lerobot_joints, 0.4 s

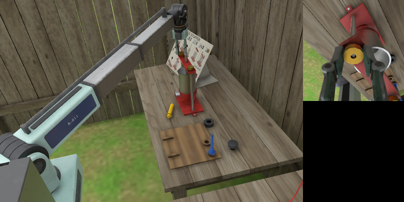R joints 44 97 268 268 0 -97 167, 755 -692 290, 0 0 -100, -52 -85 0, 30. Torso joints 656. Base. Camera -570 -367 936, 82 -7 -57, -17 -98 -13
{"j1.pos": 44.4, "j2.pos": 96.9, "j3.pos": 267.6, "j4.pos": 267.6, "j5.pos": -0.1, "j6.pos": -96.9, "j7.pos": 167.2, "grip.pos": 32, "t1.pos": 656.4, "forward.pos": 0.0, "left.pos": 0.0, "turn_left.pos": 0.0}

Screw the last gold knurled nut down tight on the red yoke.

{"j1.pos": 44.4, "j2.pos": 96.9, "j3.pos": 267.4, "j4.pos": 267.4, "j5.pos": -0.2, "j6.pos": -96.8, "j7.pos": 133.4, "grip.pos": 44, "t1.pos": 656.4, "forward.pos": 0.0, "left.pos": 0.0, "turn_left.pos": 0.0}
